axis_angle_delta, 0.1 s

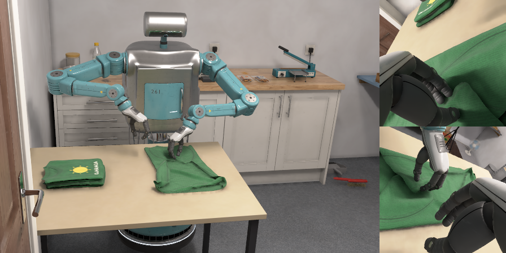R 379 -147 114, -8 6 -100, 59 81 0, 30, tips 15 24 124, 21 69 125, 4 69 125. L 411 15 21, 3 -4 -100, -56 82 -5, 18, tips 16 -29 125, 21 -63 126, 4 -62 126. Base. Camera 2229 -355 856, -91 22 -35, 21 98 5

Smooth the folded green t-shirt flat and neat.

right position: 0.0 0.0 0.0; gripper: 3.1; thumb: 0.0 0.0 0.0; index: 0.0 0.0 0.0; middle: 0.0 -0.1 0.0
left position: 0.1 -0.1 0.0; rotation: 0.83 0.56 -0.06 0.1; gripper: 0.9; thumb: 0.0 -0.3 0.0; index: 0.0 0.7 0.0; middle: 0.0 0.6 0.0
base: 0.0 0.0 0.0
